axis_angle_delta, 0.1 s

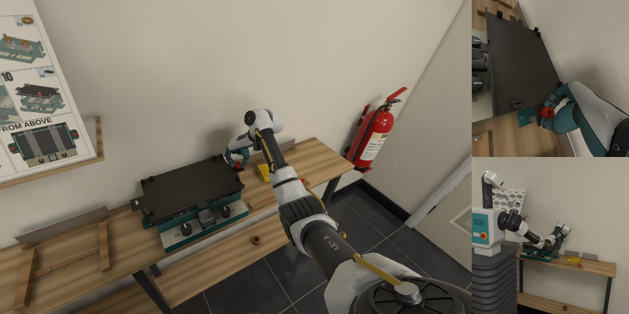R 590 -328 120, 0 0 -100, 71 71 0, 22, tips 16 27 125, 24 64 126, 6 65 126, -10 40 66, -22 39 60. Base. Head -28 40. Camera 74 -44 662, 67 -36 -65, -47 -88 0

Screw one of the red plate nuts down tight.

position: 0.0 0.0 -0.1; gripper: 0.5; thumb: 0.1 1.8 -0.7; index: -0.2 -0.5 -0.3; middle: -0.1 -0.6 -0.4; ring: 0.0 0.0 -0.3; little: 0.1 0.0 -0.2
base: 0.0 0.0 0.0
